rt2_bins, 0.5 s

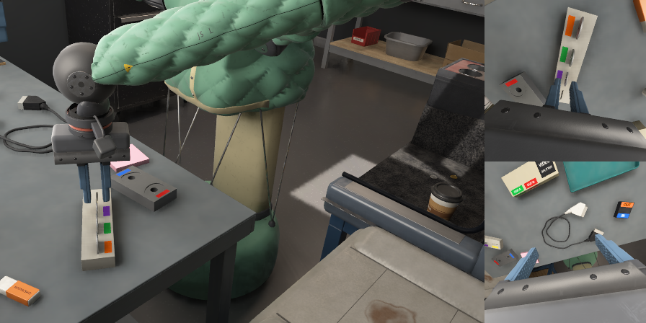R 696 61 239, 0 0 -100, 0 -100 0, 110. L 686 450 59, 0 0 -100, 89 -46 0, 18. Camera 959 1037 503, -62 -60 -50, -73 68 9

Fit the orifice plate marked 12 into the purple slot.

0 128 128 128 128 128 128 0 128 133 140 110 125 175 191
